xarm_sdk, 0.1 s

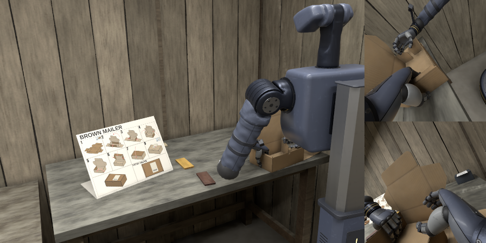R 513 -172 888, -4 97 -23, 93 12 36, 48, tips 15 16 124, 21 78 125, 4 79 125, -12 79 122, -27 80 110. L 444 23 820, 1 -3 -100, -28 96 -3, 9, tips 15 -40 123, 21 -64 124, 4 -64 125, -12 -64 121, -27 -65 109. Base. Camera -893 744 1522, 93 -22 -30, -24 -97 -4
right.set_servo_cartesian([512.9, -172.0, 888.3, 122.8, -64.8, 151.8])
right.set_gripper_position(424)
right.move_thumb(14.9, 15.7, 124.3)
right.move_index(20.7, 78.4, 125.1)
right.move_middle(4.2, 78.8, 125.1)
right.move_ring(-12.4, 79.2, 121.5)
right.move_little(-27.5, 80.1, 109.6)
left.set_servo_cartesian([443.9, 23.0, 820.3, -178.1, 0.1, -164.0])
left.set_gripper_position(84)
left.move_thumb(15.3, -39.9, 123.4)
left.move_index(21.1, -64.3, 124.4)
left.move_middle(4.4, -64.5, 124.5)
left.move_ring(-12.3, -63.8, 121.2)
left.move_little(-27.1, -64.8, 109.1)
base.move(0.0, 0.0, 0.0)

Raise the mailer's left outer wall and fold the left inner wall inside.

right.set_servo_cartesian([512.6, -170.8, 876.7, 125.3, -66.7, 149.8])
right.set_gripper_position(429)
right.move_thumb(13.7, 15.3, 123.5)
right.move_index(20.7, 77.8, 125.1)
right.move_middle(4.2, 79.5, 124.9)
right.move_ring(-17.1, 74.6, 121.3)
right.move_little(-26.6, 77.2, 110.1)
left.set_servo_cartesian([445.8, 21.2, 823.5, -170.6, -0.2, -164.0])
left.set_gripper_position(0)
left.move_thumb(19.3, -67.2, 109.9)
left.move_index(20.0, -52.5, 120.6)
left.move_middle(4.4, -58.1, 122.7)
left.move_ring(-12.3, -60.6, 120.4)
left.move_little(-27.3, -64.6, 109.1)
